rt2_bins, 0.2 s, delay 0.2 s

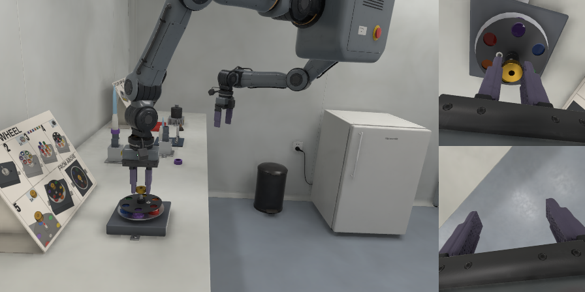R 515 25 164, 1 2 -100, 32 -95 -2, 94. L 181 638 106, 0 0 -100, 60 80 0, 29. Base. Camera -610 1079 513, 70 -65 -29, -66 -75 7

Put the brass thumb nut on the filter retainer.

0 128 128 128 128 128 128 0 128 127 124 128 128 128 255 128 128 128
